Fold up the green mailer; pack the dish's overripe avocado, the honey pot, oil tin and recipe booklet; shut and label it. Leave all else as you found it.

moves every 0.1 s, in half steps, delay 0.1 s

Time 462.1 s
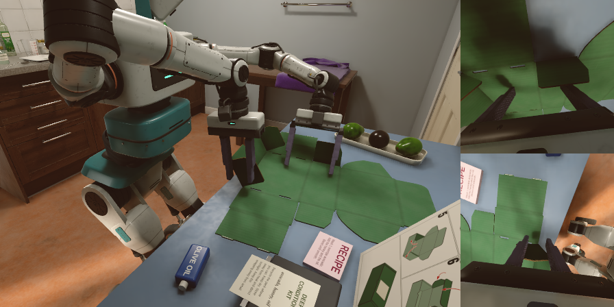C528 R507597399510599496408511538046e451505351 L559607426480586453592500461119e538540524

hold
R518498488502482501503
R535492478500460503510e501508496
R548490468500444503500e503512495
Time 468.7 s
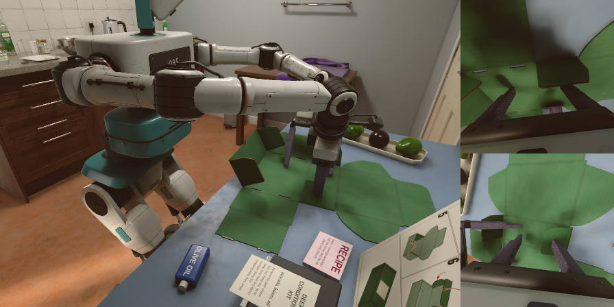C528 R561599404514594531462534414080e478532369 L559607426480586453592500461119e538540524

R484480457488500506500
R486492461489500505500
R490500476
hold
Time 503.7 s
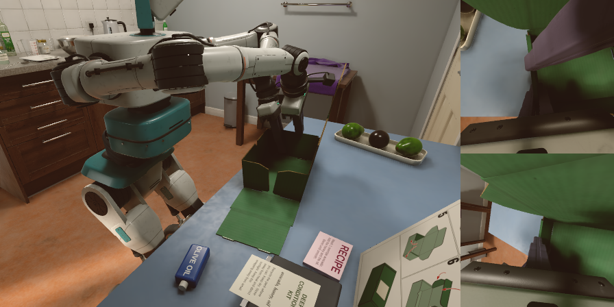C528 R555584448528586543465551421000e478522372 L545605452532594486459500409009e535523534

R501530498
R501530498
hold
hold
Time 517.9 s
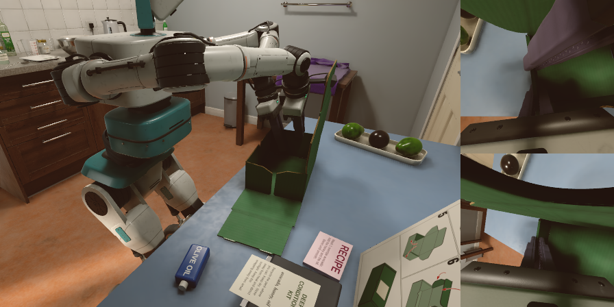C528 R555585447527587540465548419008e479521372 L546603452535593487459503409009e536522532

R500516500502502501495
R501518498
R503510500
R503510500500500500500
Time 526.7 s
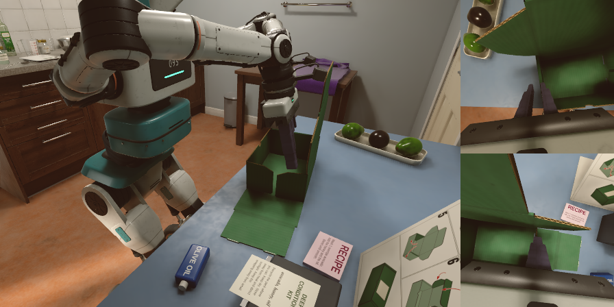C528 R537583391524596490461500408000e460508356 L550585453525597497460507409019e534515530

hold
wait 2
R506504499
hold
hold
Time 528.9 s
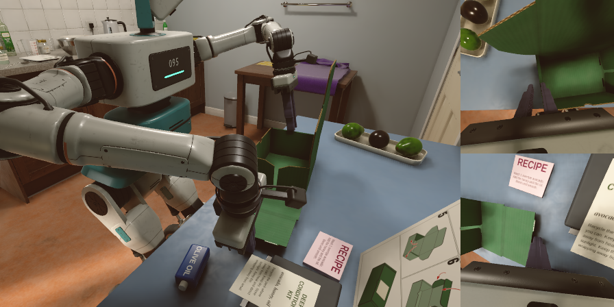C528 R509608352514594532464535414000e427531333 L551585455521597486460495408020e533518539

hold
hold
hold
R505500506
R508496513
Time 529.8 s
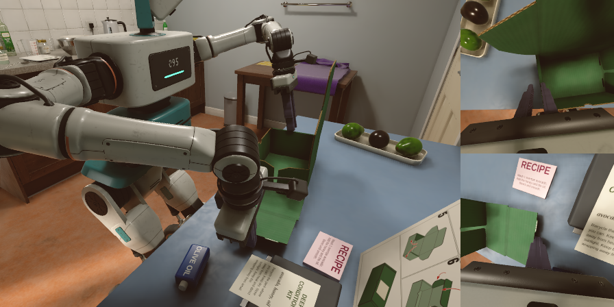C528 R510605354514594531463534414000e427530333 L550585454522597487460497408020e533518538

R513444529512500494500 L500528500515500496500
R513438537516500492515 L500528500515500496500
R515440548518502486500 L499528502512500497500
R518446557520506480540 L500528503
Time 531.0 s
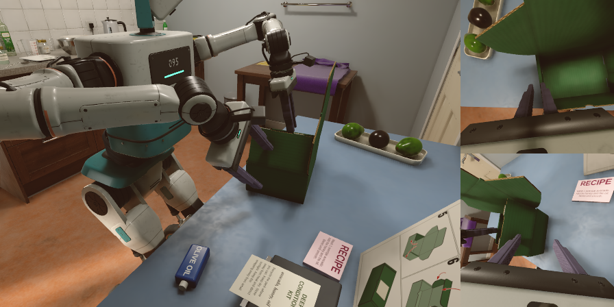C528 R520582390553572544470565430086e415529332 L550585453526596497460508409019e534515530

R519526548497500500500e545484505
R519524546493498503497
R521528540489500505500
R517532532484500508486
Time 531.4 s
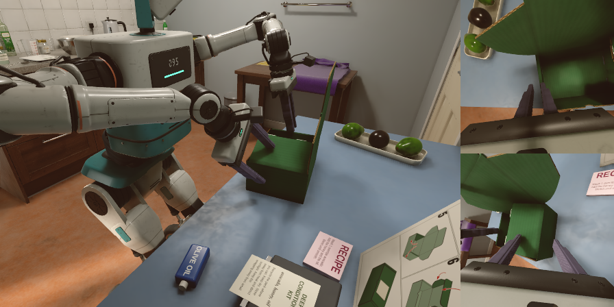C528 R523586401555572542471564429086e423527333 L550585453526596497460508409019e534515530

R512530518472500515500
R506526505460500518479
R505524506457500518500e585446546
R506524505460500518490e584448555
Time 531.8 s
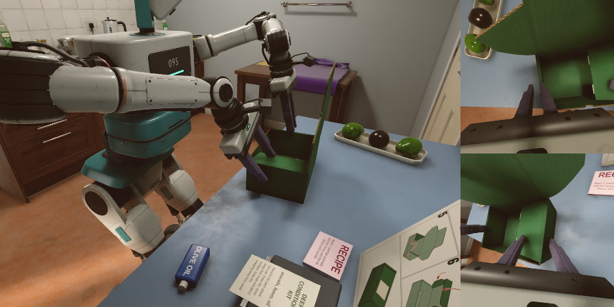C528 R525592405548584525465545418065e438520338 L550585453526596497460508409019e534515530

R504530501467498515500
R505534503472498512493
R503540500475500511500
R503544502480500510495
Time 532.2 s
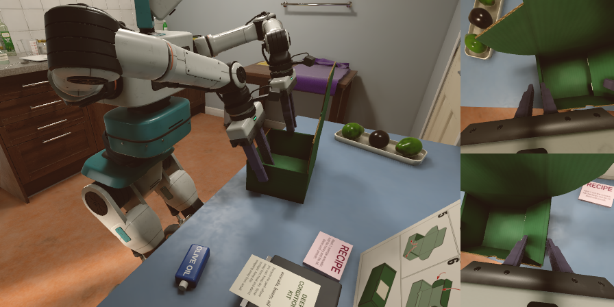C528 R525596404538593499461515409051e454511350 L550585453526596497460508409019e534515530

R503544500487498508500
R503540500494498505479
R499530492498500503500
R499518494503498500490
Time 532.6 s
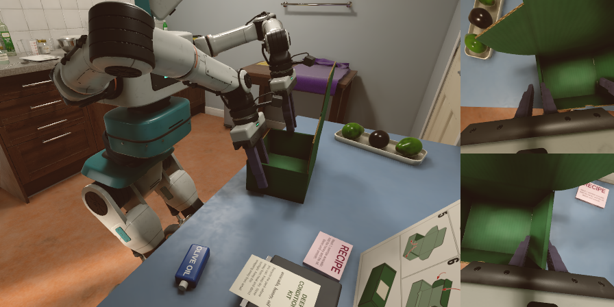C528 R524603402532594485460499408031e462510356 L550585454527596497460508409019e534515530

R495516487502498501490
R494514484500498503490
R494510484498500503490
R496508485497500505490
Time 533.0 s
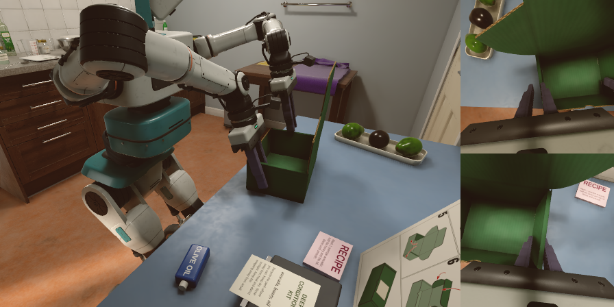C528 R524602401533594489461503408024e459511353 L550585454527596497460508409019e534515530

R498508489495498504490
R499508492495498504491
R499508494498498503493
R501508498498500503495
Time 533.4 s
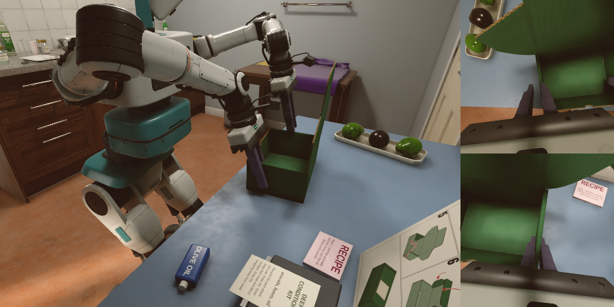C528 R523602400533594487461501408010e459511353 L550585454527596497460508409019e534515530

R501508498499500502495
R501508498
R501508498502498501500
hold
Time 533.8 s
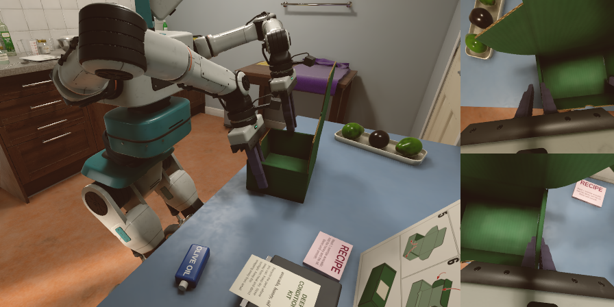C528 R523602400532594486460500408009e459511354 L550585454526596497460508409019e534515530

hold
R501518498502498501507
R501526498
R501536498
R501542498
R501546498 L498530499502500504500
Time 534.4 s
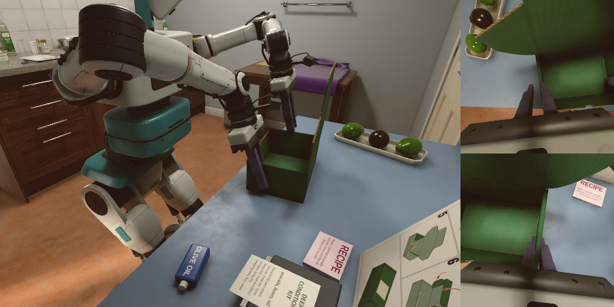C528 R523604400532594486460500408010e459511354 L550585454527596497460508409019e534515530

R501538498502498501507
hold
R501520498500498503516
R501512498
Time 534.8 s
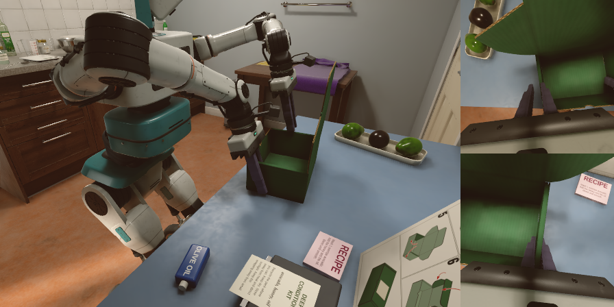C528 R523607399532594486460500408019e461513354 L550585454526596497460508409019e534515530

R504506505
R505496503
R503484500
R502484497
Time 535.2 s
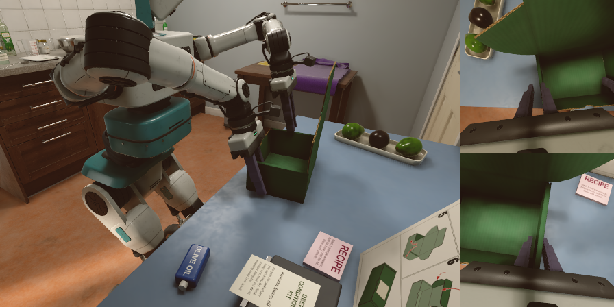C528 R523606400532594487461500408026e461513354 L550585454526597497460508409019e534515530

hold
hold
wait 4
R502504497
hold
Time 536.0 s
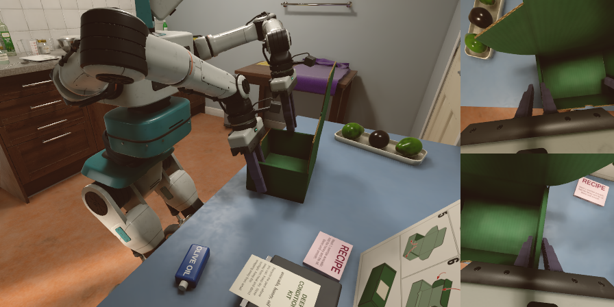C528 R523604400532594487461500408026e460512353 L550585454526597497460508409019e534515530

hold
hold
R503480502500500500494e495482504
R505456503
R503434502
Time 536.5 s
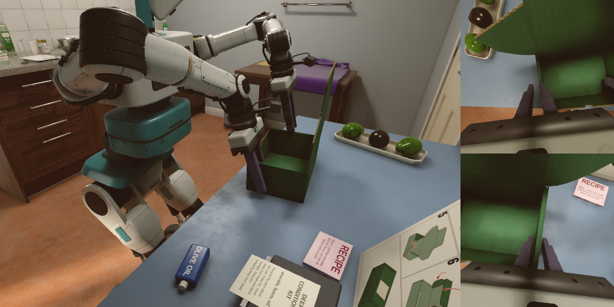C528 R523603399532594487461500408026e459511353 L550585454526597497460508409019e534515530

R503426500502502501500
R503430500
R505442496499500504500
R514464478497500515500
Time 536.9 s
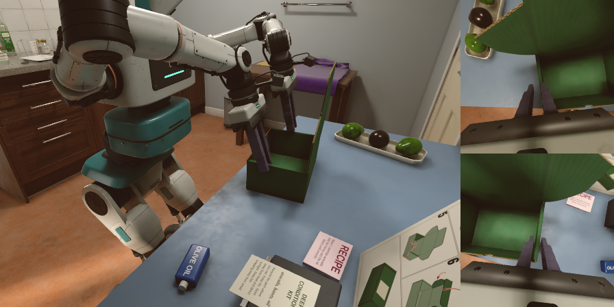C528 R523587400532594487460501408020e455504354 L550585454526597497460508409019e534515530

R522486466495500524500
R515508476497500518500
R506520492e511502508
R502524497
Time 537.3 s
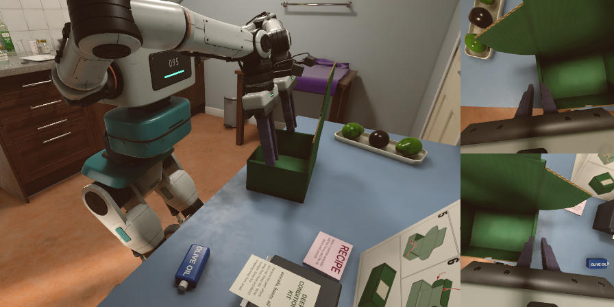C528 R526583395520597485461494408020e457504356 L550585454526597497460508409019e534515530

R503522500
R503524500
R502530497
R502530497
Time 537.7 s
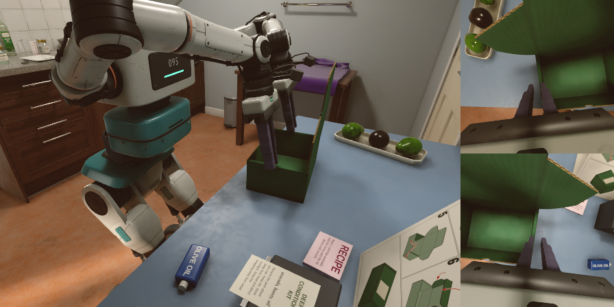C528 R526585395521597485461494408019e458504356 L550585454526596497460508409019e534515530

hold
hold
hold
R502498497 L497496500
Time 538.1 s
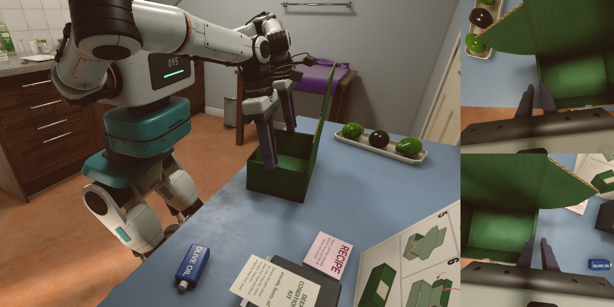C528 R526585395521597485461494408019e458504356 L550585454527596497460508409019e534515530

R503464492499502504522 L499466509502498504514
R506420477500506500500 L503440544499490502500e482472542
R502394462504508498540 L504436587498482503520
R506394447506510499540e461472489 L506456612497476505500
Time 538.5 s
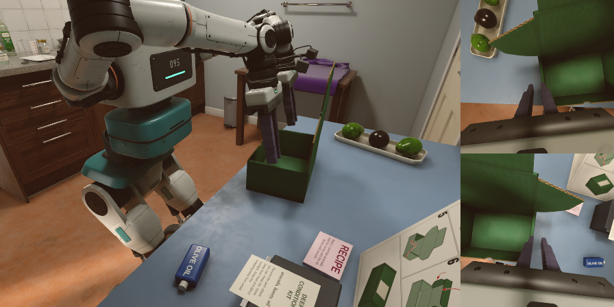C528 R526577393519597485459494409030e456502356 L550578457525597498463508407026e532512534

R509402435506512499540e467476494 L509472622497474505500
R511406434506512499531e475480497 L509478627498474506500
R512412435504512501532 L507478628498474506500
R529436432507514507500 L507480621499474504500
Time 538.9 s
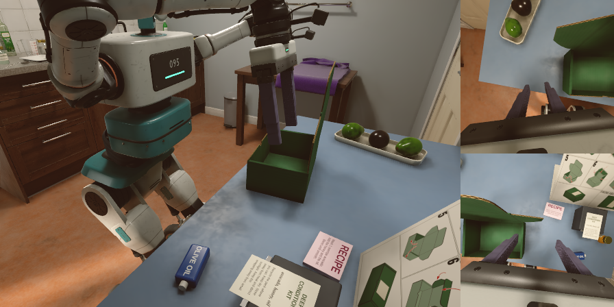C528 R528554380519597488452499412101e448497354 L552570483521598499480504402040e524514557

R546460432511516513500 L509482615499476504500
R555508436509516514500 L507484596499480504500
R560556444507514515500 L505488572499484504500
R549594452 L504492542500490503500
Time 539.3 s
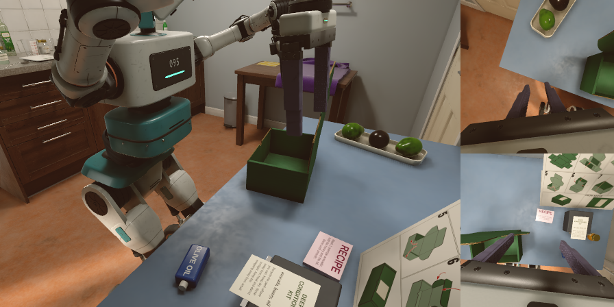C528 R536546366510599494443501418123e457498360 L553566507518598500497501400040e514521574

R533614457498502499500 L503498517
R521620461493500493500
R515622462493498490500e488542462
R516622467493496490500e489542467
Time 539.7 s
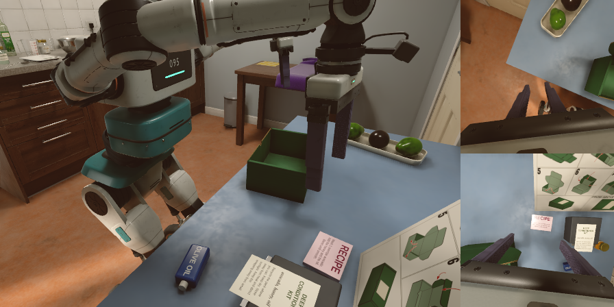C528 R544568356508599494440500420123e464510359 L554565513517599501502501400040e512522576

R515620469494496491500e494548474
R514602478e502542487
R509578487e506536495
R508544496
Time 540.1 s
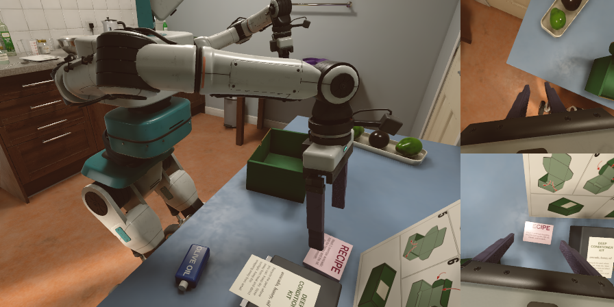C528 R547593350513599491442500419123e463519354 L554565513517599501502501400040e512522576

hold
hold
R499500502
hold
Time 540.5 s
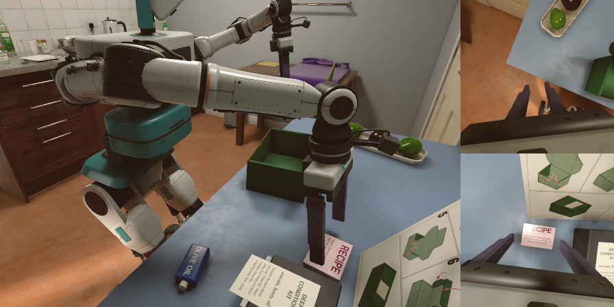C528 R548598349514599490442500419123e464522354 L554565513517599501502501400040e512522576

R501506498
R502518497
R502532497498500499500
R502540497
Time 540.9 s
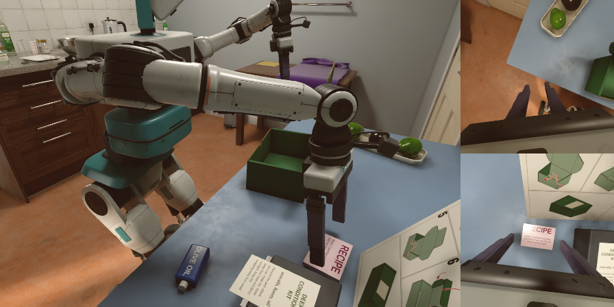C528 R548600349514599490442500419123e465523354 L554565513517599501502501400040e512522576

R503540495
R502530497
R501516498
hold
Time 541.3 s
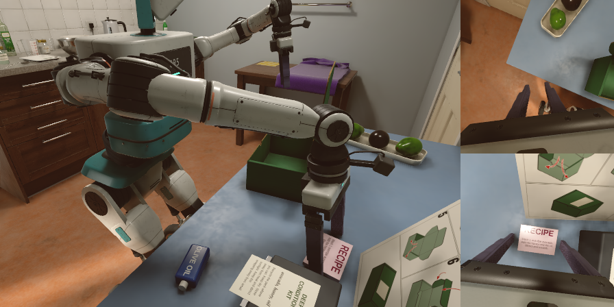C528 R549608348514598490442500419123e465527354 L554565513517599501502501400040e512522576

hold
R500504500500500500497
hold
hold
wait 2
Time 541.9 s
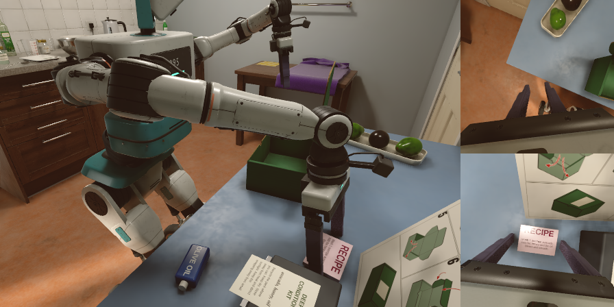C528 R549608348515598490442500419120e465527354 L554565513517599501502501400040e512522576

R501504498500500500497
hold
R500504500500500500497
hold
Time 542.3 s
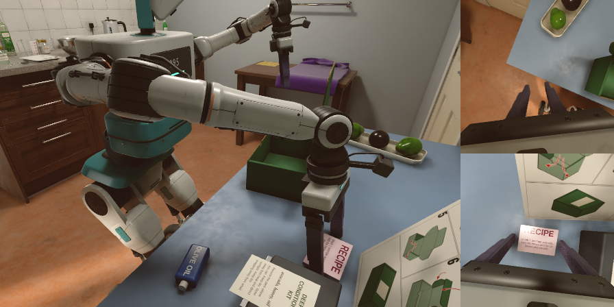C528 R549608348515598490442500419115e465527354 L554565513517599501502501400040e512522576

R500504500500500500497
hold
R500504500500500500497
hold
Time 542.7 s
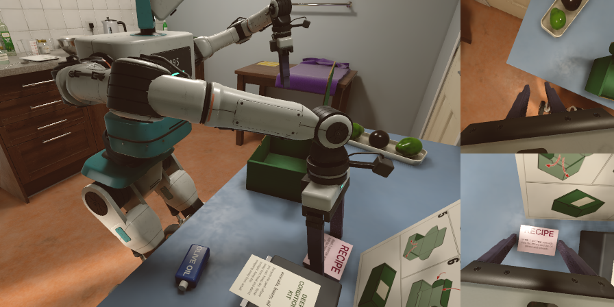C528 R549608348515598490442500419109e465527354 L554565513517599501502501400040e512522576

R498504499500500500497
hold
R500504500500500500497
hold
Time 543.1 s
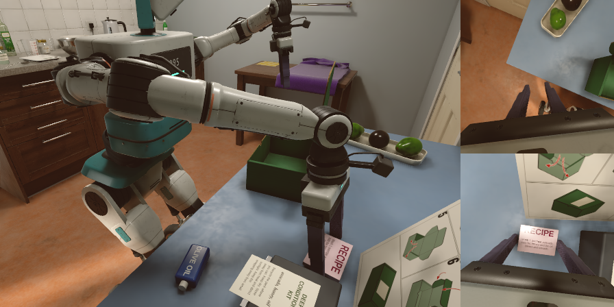C528 R549608348515598489442500419103e465527353 L554565513517599501502501400040e512522576

R500504500502500501497
hold
R500504500500500500497
hold
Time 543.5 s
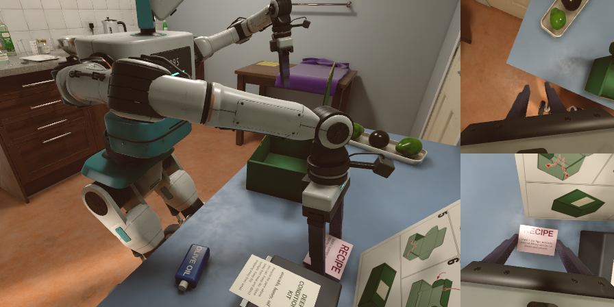C528 R549608348514598490442500419100e466527354 L554565513517599501502501400040e512522576

hold
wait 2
R500496500 L527504480496486495517e509486487
R498488499 L554508455490470490540
R500474500 L579512434486456485540
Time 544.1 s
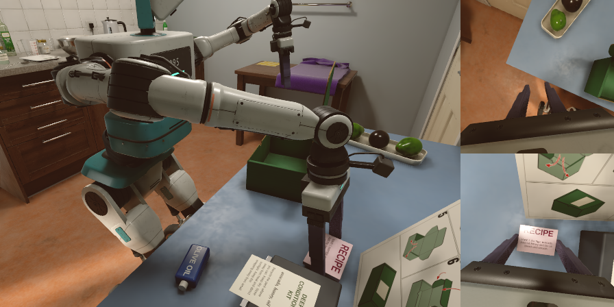C528 R549608348514598490442500419099e465527354 L556565511518598501506500400040e512521575

R496464502 L595514423484448484532
R490448507504500501500 L603516419481446482500
R479432509508502503500 L604516417480444480500e545482424
R461408516514502505500 L604514417480444480500
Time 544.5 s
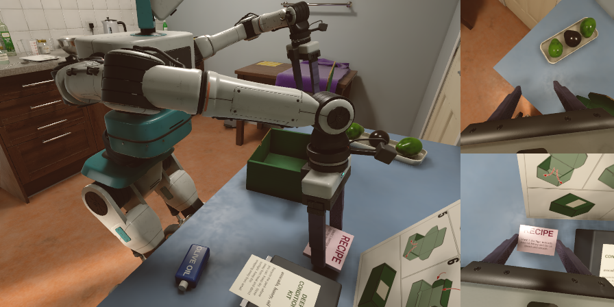C528 R548601349514599491442501419099e464523353 L575568496529596499540487409086e522517562

R446392523523502506500 L604512417481444479500
R439386527526502509500e457456484 L603514419481444479500
R436386528526502509500e461456489 L603516421482444480500
R435386532523500509500 L604526427481448482500
